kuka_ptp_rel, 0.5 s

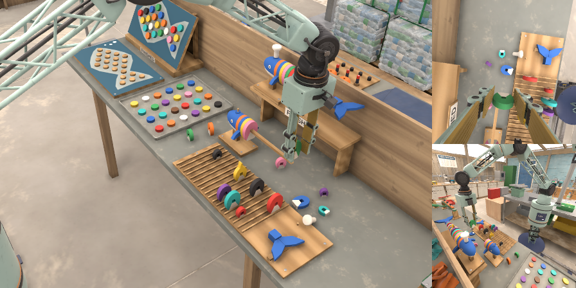R joints 47 53 71 0 57 72, 679 -699 171, -1 2 -100, -87 48 2, 51. Torso joints 187. Base. Camera -346 -917 1027, 70 33 -63, 43 -90 0

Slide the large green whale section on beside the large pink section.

PTP_REL {A1 0.49, A2 3.73, A3 -1.43, A4 0.01, A5 -2.32, A6 -0.49}
GRIP(41.5)
